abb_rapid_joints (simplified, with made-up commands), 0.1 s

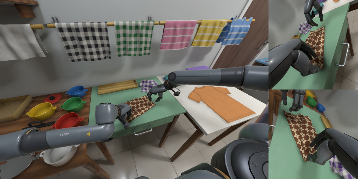R joints 89 97 -105 115 130 -33 -46, 521 -294 842, 2 5 -100, 56 83 6, 25, tips 17 27 123, 25 68 124, 6 69 124, -13 40 66. L joints 62 46 -79 130 31 -65 65, 440 -72 837, 4 -4 -100, -75 66 -6, 27, tips 17 -25 123, 25 -68 125, 6 -69 125, -13 -40 67. Torso joints 553. Base. Head -17 40. Camera 131 -25 1318, 73 -23 -64, -30 -95 0
T_ROB_R: MoveAbsJ [89.4,96.7,-104.6,114.7,129.5,-33.3,-45.9], v10, fine, tool0;
T_ROB_R: g_MoveTo 25.5;
T_ROB_R: Set_thumb [16.9,26.6,123.4];
T_ROB_R: Set_index [25.5,68.5,124.2];
T_ROB_R: Set_middle [5.6,68.6,124.2];
T_ROB_R: Set_ring [-13.1,40.4,66.4];
T_ROB_L: MoveAbsJ [62.3,46.4,-79.3,130.5,31.3,-64.5,64.6], v10, fine, tool0;
T_ROB_L: g_MoveTo 27.4;
T_ROB_L: Set_thumb [16.8,-24.6,123.1];
T_ROB_L: Set_index [25.4,-67.8,124.6];
T_ROB_L: Set_middle [5.6,-69.3,124.8];
T_ROB_L: Set_ring [-13.1,-40.2,66.6];
Set_torso [553.2];
Set_base [0.0,0.0,0.0];
Set_head [-17.3,40.0];

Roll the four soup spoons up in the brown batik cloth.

T_ROB_R: MoveAbsJ [90.9,99.0,-109.6,120.6,115.5,-25.1,-28.4], v300, fine, tool0;
T_ROB_R: g_MoveTo 17.9;
T_ROB_R: Set_thumb [16.9,33.6,122.4];
T_ROB_R: Set_index [25.5,66.5,124.2];
T_ROB_R: Set_middle [5.6,65.6,124.2];
T_ROB_R: Set_ring [-13.1,40.4,64.4];
T_ROB_L: MoveAbsJ [60.8,45.1,-80.2,130.4,27.4,-67.3,68.4], v60, fine, tool0;
T_ROB_L: g_MoveTo 27.0;
T_ROB_L: Set_thumb [16.9,-25.0,123.9];
T_ROB_L: Set_index [25.4,-68.8,124.3];
T_ROB_L: Set_middle [5.6,-68.3,124.2];
T_ROB_L: Set_ring [-13.1,-40.2,67.4];
